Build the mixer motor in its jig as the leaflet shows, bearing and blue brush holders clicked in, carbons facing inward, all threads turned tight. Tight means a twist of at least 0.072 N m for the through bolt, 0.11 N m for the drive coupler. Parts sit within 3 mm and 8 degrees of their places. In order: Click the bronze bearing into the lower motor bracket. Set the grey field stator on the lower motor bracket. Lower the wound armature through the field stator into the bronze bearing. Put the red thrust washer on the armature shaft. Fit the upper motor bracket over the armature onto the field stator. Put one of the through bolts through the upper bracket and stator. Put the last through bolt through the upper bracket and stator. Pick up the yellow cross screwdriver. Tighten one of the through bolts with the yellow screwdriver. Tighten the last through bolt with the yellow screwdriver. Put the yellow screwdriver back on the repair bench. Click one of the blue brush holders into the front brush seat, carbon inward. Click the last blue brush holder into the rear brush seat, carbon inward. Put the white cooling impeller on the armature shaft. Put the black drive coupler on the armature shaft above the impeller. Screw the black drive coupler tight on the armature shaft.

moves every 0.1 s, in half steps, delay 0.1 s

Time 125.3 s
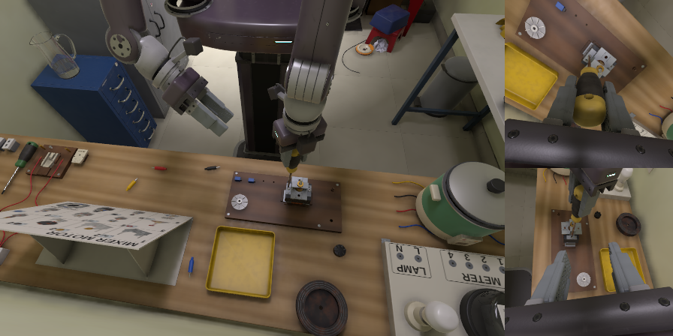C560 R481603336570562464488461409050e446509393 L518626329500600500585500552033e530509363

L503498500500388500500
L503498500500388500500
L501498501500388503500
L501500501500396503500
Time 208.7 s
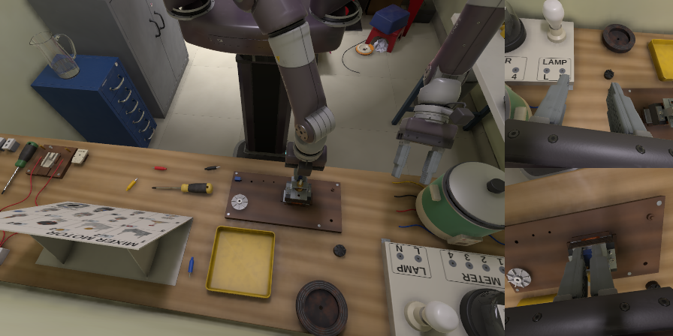C560 R527657332501600502599499485011e498548368 L582629315476563426405500531049e587525370

R499506501
R497504503
R497506503
R499508501
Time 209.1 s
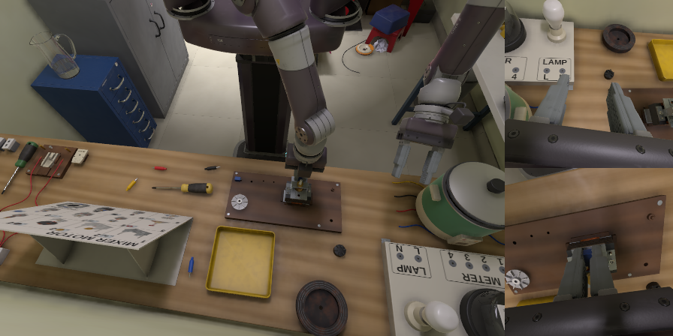C560 R527657332502600502599499485011e498549368 L582629315476563426405500531049e587525370

R497508500
hold
hold
R497508500
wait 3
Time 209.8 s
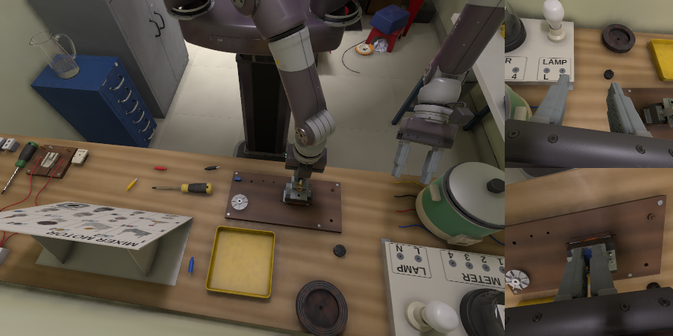C560 R527657332501600502599499485011e498549368 L582629315476563426405500531049e587525369

L486516514511500506500
L473538529522500512500
L457560547535500519500
L445578561545500523500
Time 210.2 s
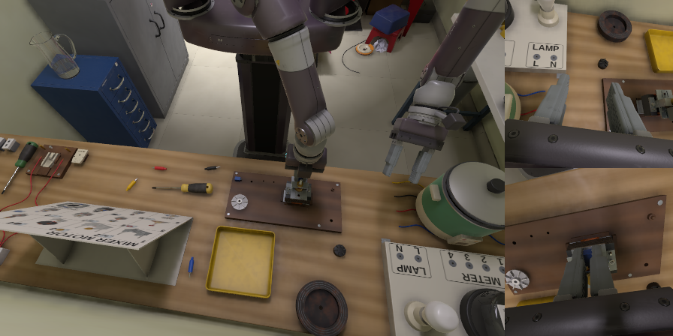C560 R527657332502600502599499485011e498549368 L576637322470571437405487530049e587527367

L439586570552498525500
L436586572555498525500
R496508499 L439584572555498522500
L441578568551498521500
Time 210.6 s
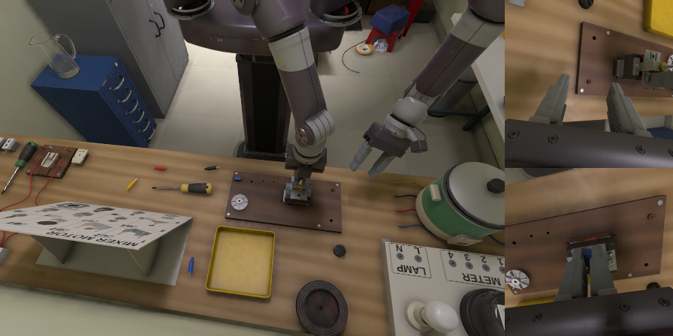C560 R527657332502600502599499485011e498549368 L563656337456584468410459517049e588538358

L449566560544498516500
L460550547537498512500
L471534533525498509500
L481522521515500505500
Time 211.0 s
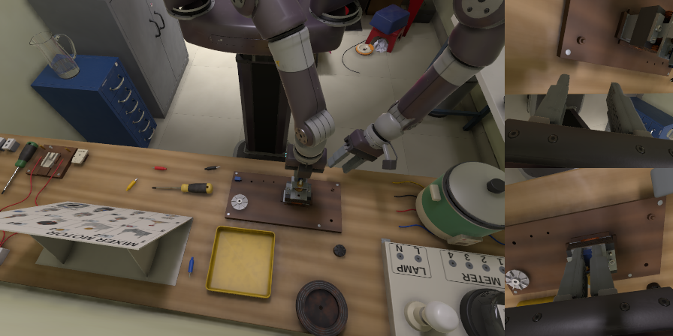C560 R527657332502600503599499485011e498549368 L554668348447585491415447503049e587550351

R497508500497500500500 L490510510507500502500
hold
hold
L500498500
hold
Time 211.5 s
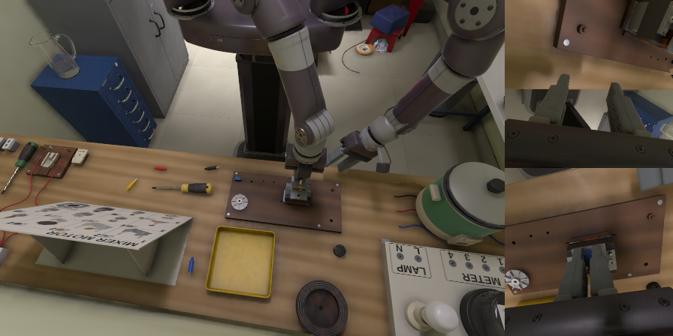C560 R527657332502600502599499485011e498549368 L553670350447584494415447501049e586552351

hold
L499498499
hold
L499500499
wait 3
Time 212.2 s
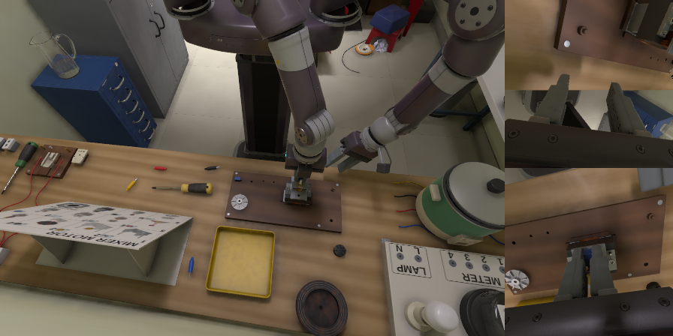C560 R527657332502600502599498485011e498549368 L553670349447584494415447501049e586552350

R497504500
R497500503
hold
R496500501
hold
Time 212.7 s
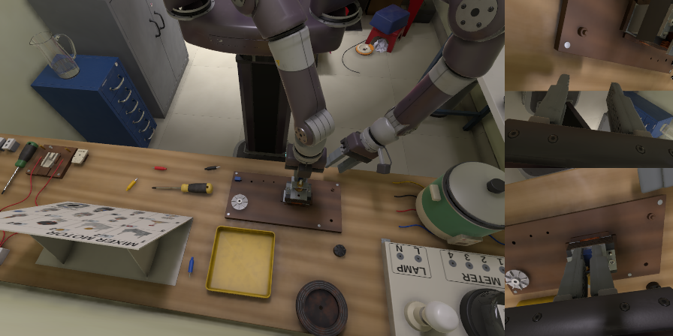C560 R527657332502600502599498485011e498548368 L553670349447584494415447501049e586552350

R499502501
hold
R497504503
hold
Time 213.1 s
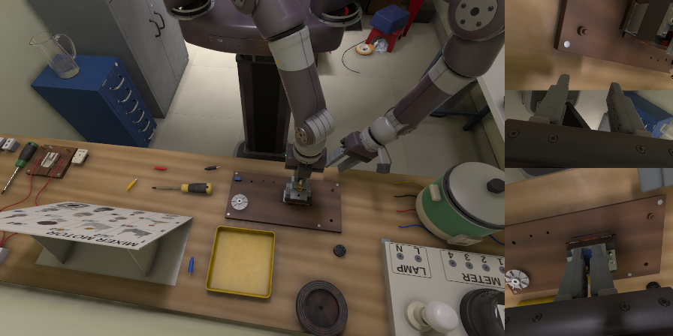C560 R527657332502600501599499485011e498549368 L553670349447584494415447501049e586552350

hold
R497500503
R497496503
hold
R497496503
hold
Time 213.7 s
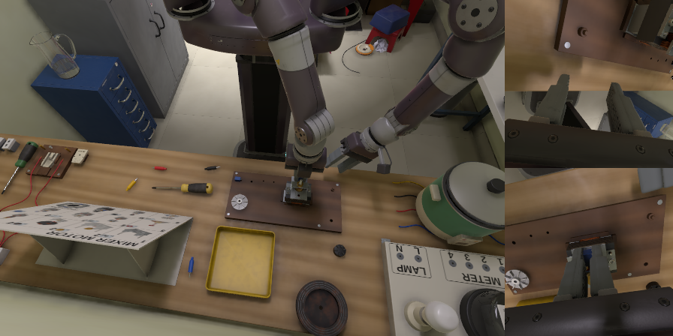C560 R527657332502600501599498485011e498548368 L553670349447584494415447501049e586552351

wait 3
R496498501
R496502501
R496506501
R496512501
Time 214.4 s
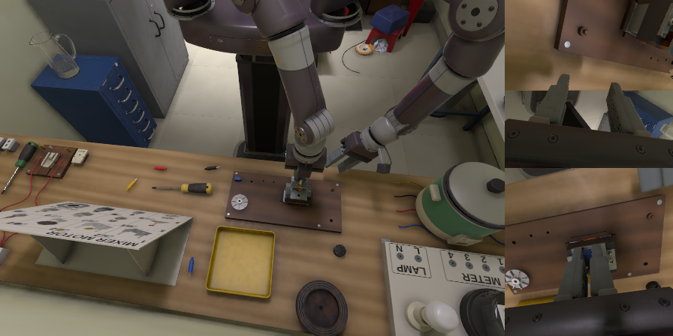C560 R527657332502600501599498485011e498548368 L553670349447584494415447501049e586552351

R496516501
R497518503
R497520503
R497516503
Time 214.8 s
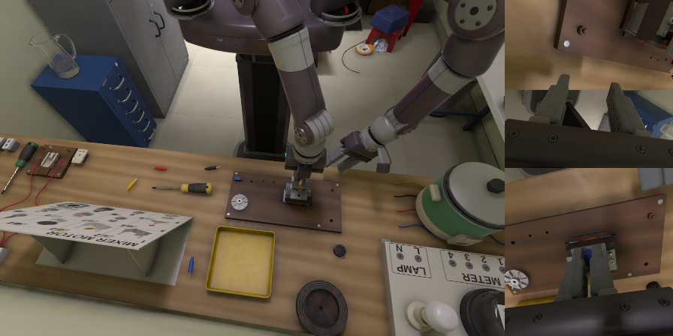C560 R527658332502600501599498485011e498549368 L553670349447584494415447501049e586552350

R497510503
hold
hold
hold
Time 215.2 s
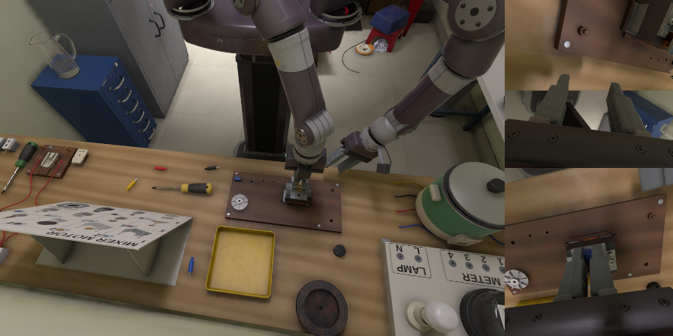C560 R527658332502600501599498485011e498549368 L553670349447584494415447501049e586552350

R497502503
R497498503
R497496503
hold
R500500503
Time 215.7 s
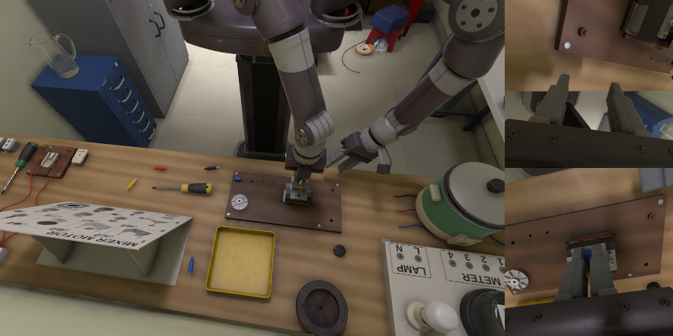C560 R527658332502600502599498485011e498549368 L554670349447584494415447501049e586552351

R500502503
R500508503
R500512503
R497518503
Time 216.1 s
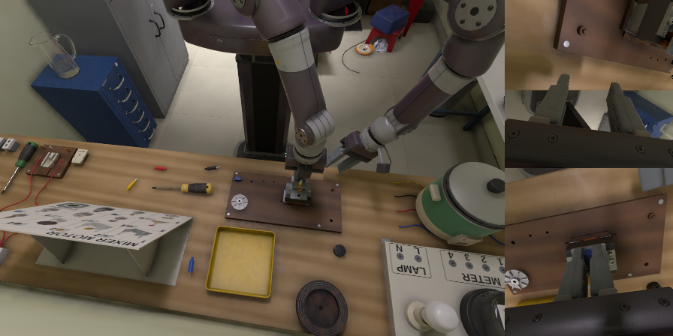C560 R527658332501600501599499485011e499549368 L553670349447584494415447501049e586552350

R497522503
R497518503
R497512503
hold
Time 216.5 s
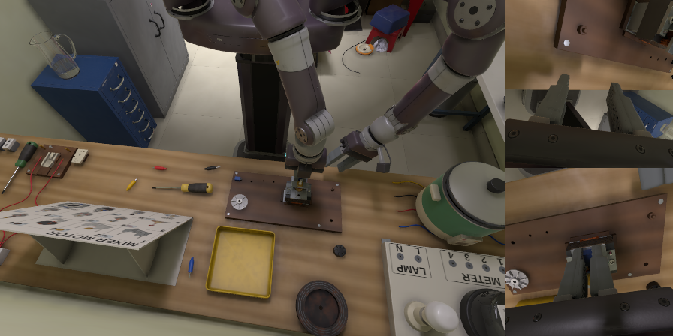C560 R527658332502600501599499485011e498550368 L553670349447584494415447501049e586552351

hold
hold
R497514503
R497518503
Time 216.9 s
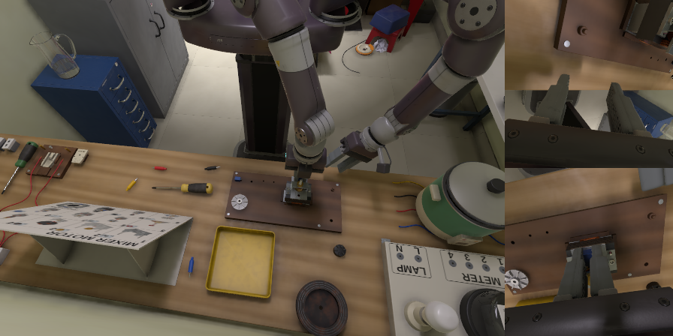C560 R527658332502600501599499485011e498549368 L553670349447584494415447501049e586552350

R497520503
R499522504
hold
hold
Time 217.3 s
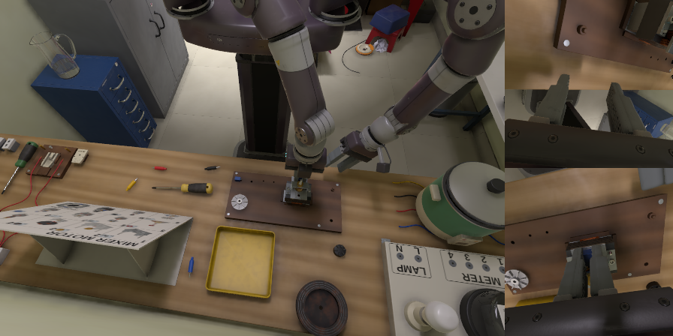C560 R527658332501600501599499485011e499550368 L553670349447584494415447501049e586552351

R497522503
hold
R497518503
R497514503
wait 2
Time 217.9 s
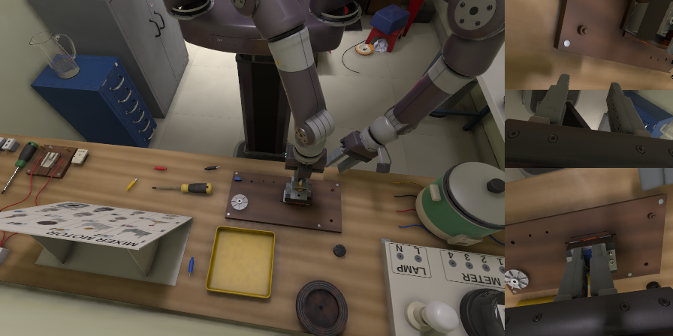C560 R527658332502600501599499485011e498549368 L553670349447584494415447501049e586552351

hold
R497504503
R497496503
R497492503
R497490503
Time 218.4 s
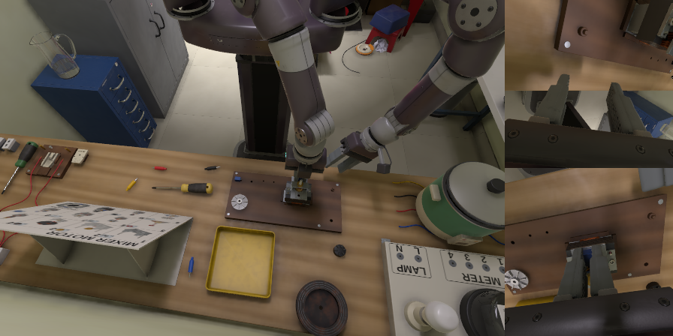C560 R527658332502600502599499485011e498549368 L554670349447584494415447501049e586552351

hold
R497492506
R497496506
R497502503
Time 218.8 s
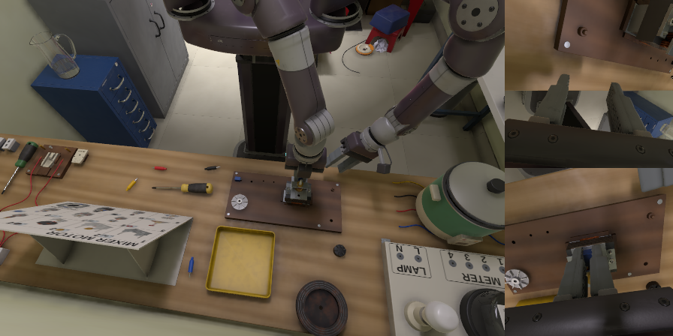C560 R527657332502600501599498485011e498548368 L554670349447584494415447501049e586551351

R497506503
R497508503
R497514503
R497518503
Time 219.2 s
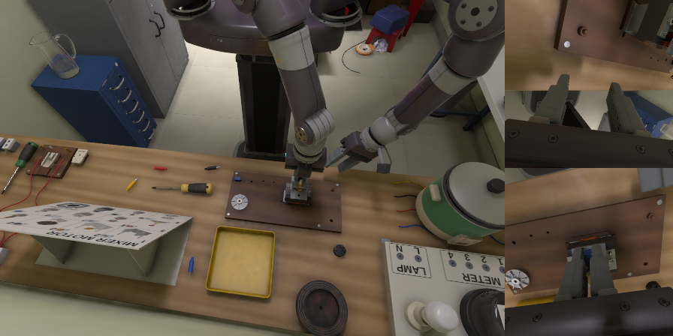C560 R527657332502600501599498485011e498549368 L553670349447584494415447501049e586552351

R497520503
R497520503
hold
hold
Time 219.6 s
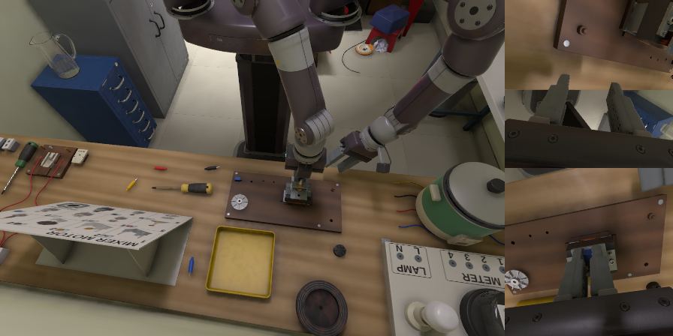C560 R527658332502600501599498485011e498550368 L553670349447584494415447501049e586552350

R496512504
R496506504
hold
hold
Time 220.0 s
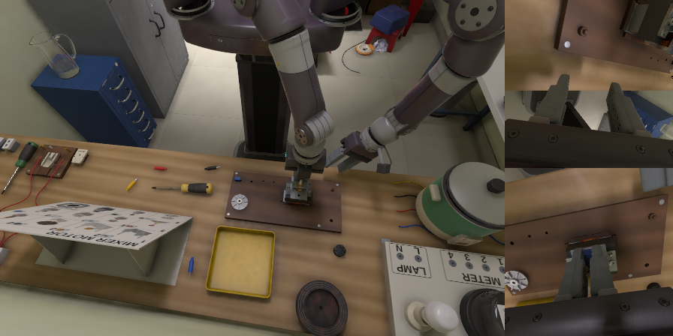C560 R527659332502600501599499485011e498550368 L554670349447584494415447501049e586552351

R497500503
R497494503
hold
R497492503
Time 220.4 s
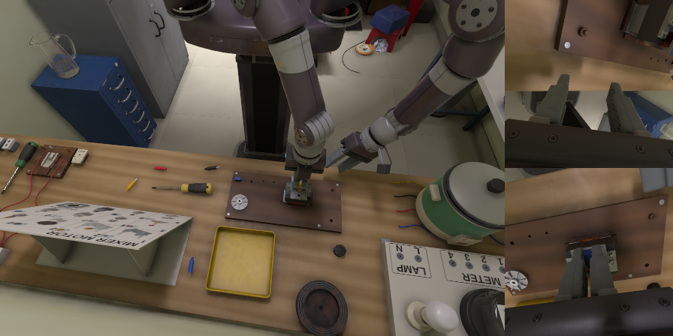C560 R527658332502600501599499485011e498549368 L554670349447584494415447501049e586552351

hold
hold
R497494503500500500519
hold
hold
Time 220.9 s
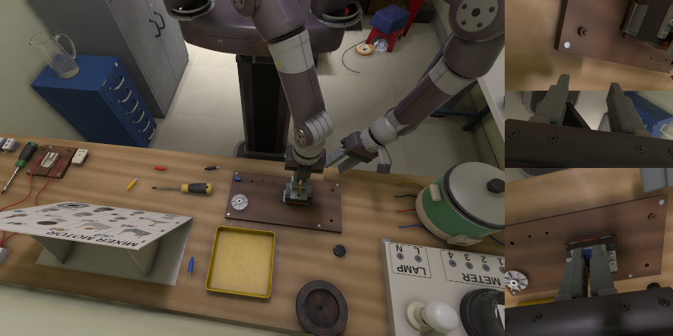C560 R527658332502600502599498485025e498549368 L554670349447584494415447501049e586552351

hold
R499484501 L496494490507498502500
R496458501500504500500 L489488469517492503500
R474452505500524503500 L487486460521490505500
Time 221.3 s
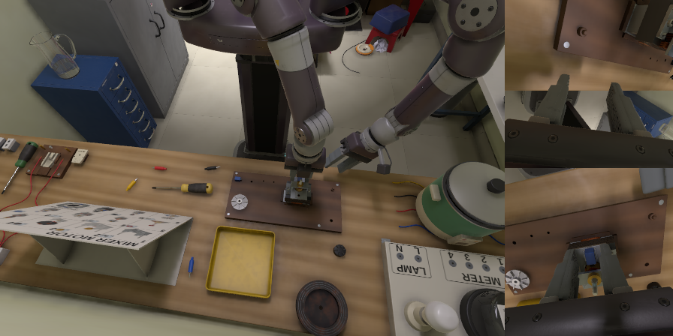C560 R527655332502600501599498485030e498545368 L553669347446584497416446498049e584551348

R440466513500554503500 L487486463520492503500
R418488518500574503500 L491488476513494502500
R409506521500584503500
R406514521499586501500
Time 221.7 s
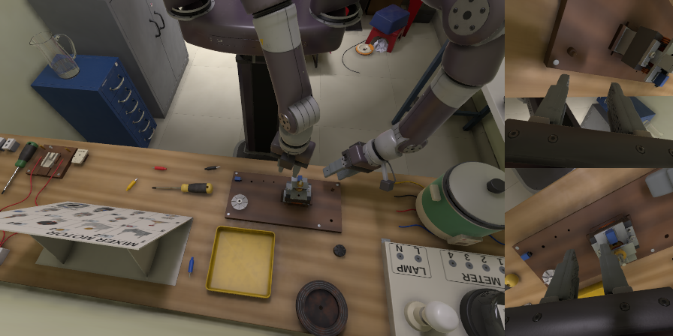C560 R513650334501600501583500444030e490536368 L551667340444583504417445487049e580550345

R409516521499586501500 L500500503500500500500
R409516521500586503500
R408518520500586503500 L499498501
R415524518500580503500
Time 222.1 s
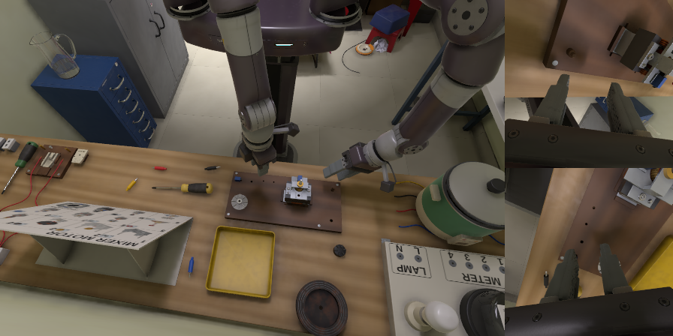C560 R493654338501600500530500405030e479534366 L551667340444583504417445486049e581550345

R428534517499568501500
R449544513499546501500
R474546508499522501500
R493532504500506500500
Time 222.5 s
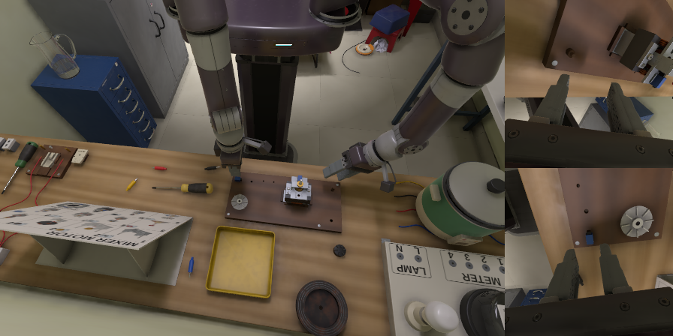C560 R480663341501600500486500401030e473541363 L551667340444583504417445487049e581550345

R499514501
hold
R497498503499500501500
hold
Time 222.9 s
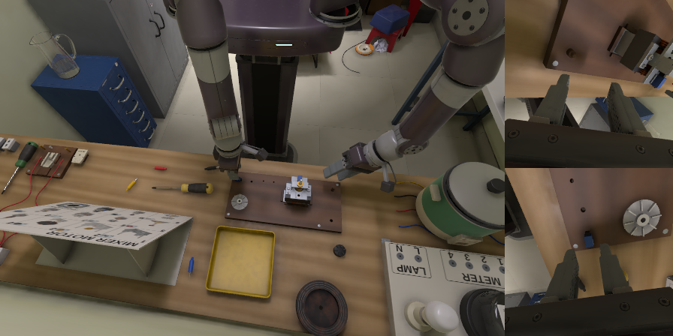C560 R479666341501600500485500401030e473542362 L551667340444583504417445486049e581550345

hold
hold
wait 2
R500498500
hold
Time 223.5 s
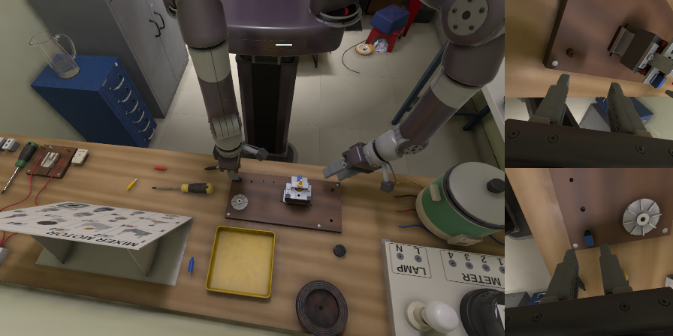C560 R479666341500600499485499401030e473542362 L551667340444583504417445487049e581550345

L497498503
hold
hold
R500524503
R500548503
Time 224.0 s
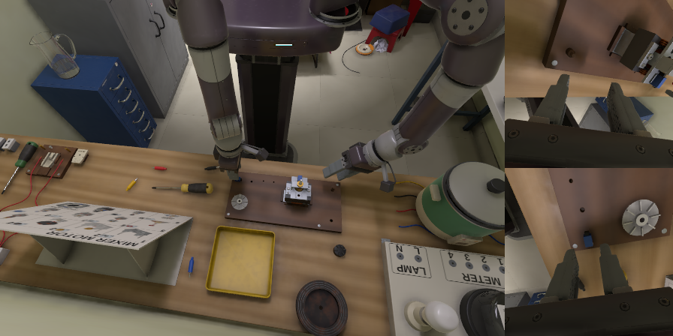C560 R480666341500600499485499401030e473542362 L551667340444583504417445487049e581550345

R499550501499502499500
R499540501
R499520501
R499504501
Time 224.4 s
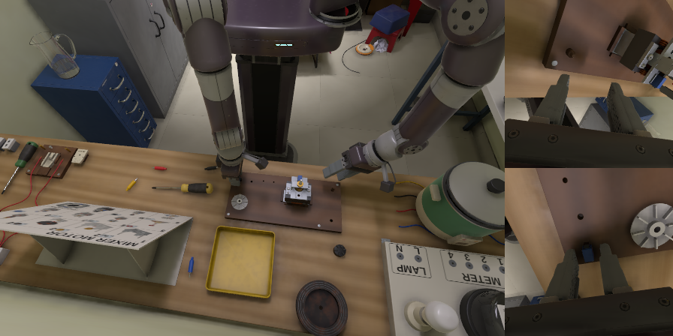C560 R480677341501600499484499401030e474553360 L551667340444583504417445486049e581550345

hold
hold
R499498501500500500470
hold
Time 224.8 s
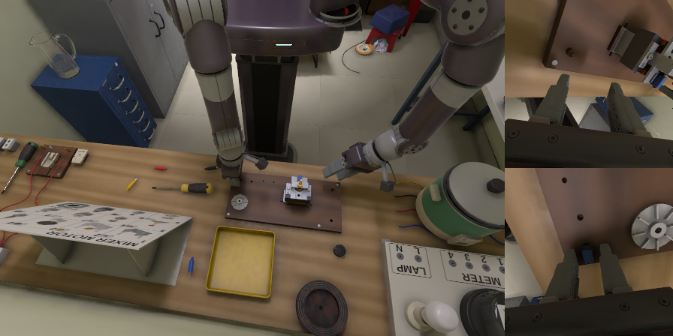C560 R480677341501600499484499401025e474553360 L551667340444583504417445487049e581550345

hold
hold
hold
hold
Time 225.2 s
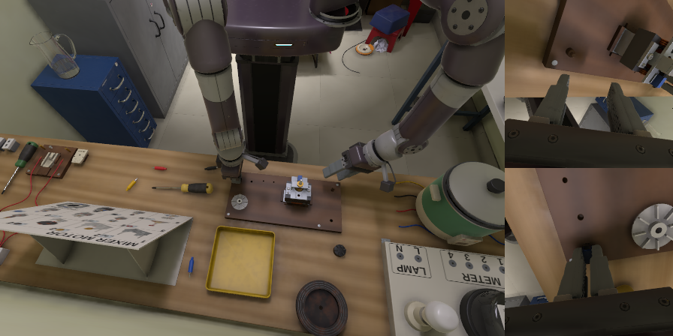C560 R480677341501600499484500401011e474553360 L551667340444583504417445487049e581550345

R499498501500500500510
hold
R499492501500500500491
R499466501
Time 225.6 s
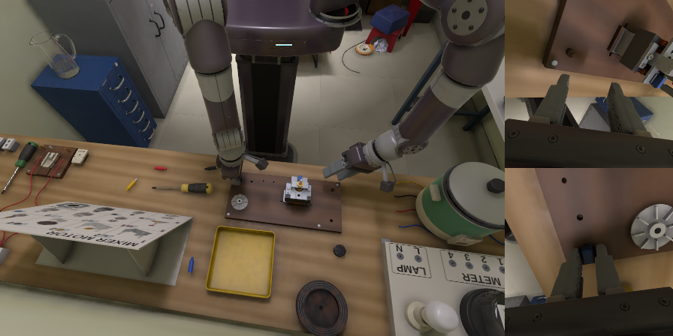C560 R480676341501600500484500401013e474552360 L551667340444583504417445486049e581550345

R509444497499490499500
R533436485499466499500
R559442471500440500500
R576452460500424500500
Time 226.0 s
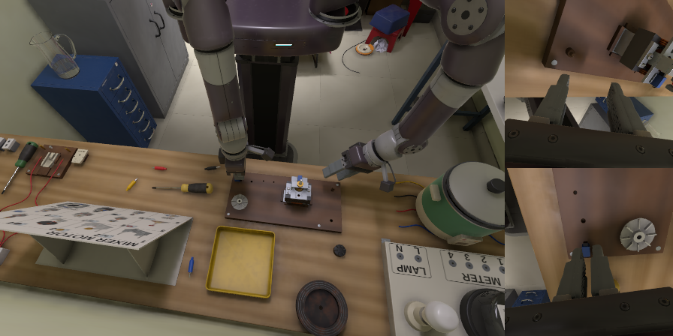C560 R485665338501600499502499400012e475544362 L551667340444583504417445487049e581550345

R586462456500414500500
R588466456500412500500
R588466456499412499500
R586466456499412499500
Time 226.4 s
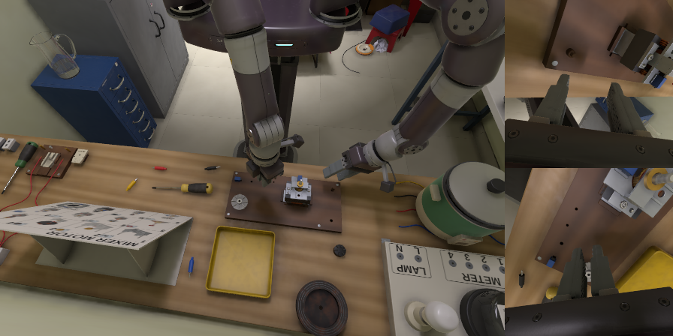C560 R507656327501600499569499428012e487542364 L551667340444583504417445486049e580550345

R584466458499414499500
R576474463500422500500
R561488471500436500500
R534514484500464497500
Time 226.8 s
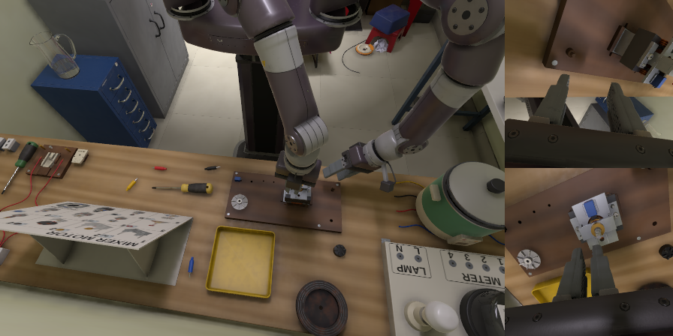C560 R524650319500600499598500479012e495549364 L551667340444583504417445487049e580550345

R513530493500486497500
R500520500499496499500
hold
hold
